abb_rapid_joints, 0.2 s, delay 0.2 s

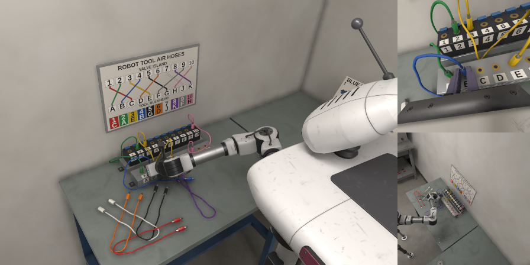R joints 33 90 -105 111 -150 66 91, 837 195 71, 79 12 -60, 14 -99 -2, 14. Torso joints 620. Base. Camera -142 542 1025, 69 -41 -60, -47 -88 6
MoveAbsJ [32.8,90.3,-104.8,111.1,-150.2,66.0,90.9], vmax, fine, tool0;
g_MoveTo 14.0;
Set_torso [620.1];
Set_base [0.0,0.0,0.0];

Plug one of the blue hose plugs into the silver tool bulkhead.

MoveAbsJ [32.2,90.2,-106.0,110.1,-149.6,65.1,91.2], vmax, fine, tool0;
g_MoveTo 0.2;
Set_torso [617.9];
Set_base [0.1,-0.1,0.0];
